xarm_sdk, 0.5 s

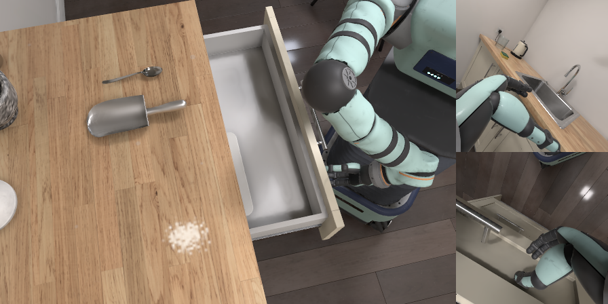R 444 -144 798, 44 -89 -14, -6 12 -99, 34, tips 14 16 104, 18 63 106, 3 63 105. L 618 151 1086, 43 -89 -15, -90 -44 1, 81, tips 13 10 103, 18 -89 104, 3 -89 105. Camera 837 -162 1694, -33 -21 -92, -54 84 0
right.set_servo_cartesian([443.7, -144.1, 798.3, -97.9, -0.1, -153.4])
right.set_gripper_position(362)
right.move_thumb(14.3, 16.4, 103.9)
right.move_index(17.9, 63.3, 105.5)
right.move_middle(3.4, 63.4, 105.5)
left.set_servo_cartesian([618.1, 151.4, 1086.3, 174.7, -81.6, -58.8])
left.set_gripper_position(850)
left.move_thumb(12.7, 10.3, 103.3)
left.move_index(17.8, -89.0, 104.3)
left.move_middle(3.4, -89.5, 105.3)

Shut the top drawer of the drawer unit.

right.set_servo_cartesian([524.8, -226.4, 797.0, -98.1, -0.1, -153.2])
right.set_gripper_position(374)
right.move_thumb(11.4, 15.4, 105.0)
right.move_middle(3.4, 62.9, 104.8)
left.set_servo_cartesian([619.8, 148.8, 1085.8, 175.0, -81.4, -59.0])
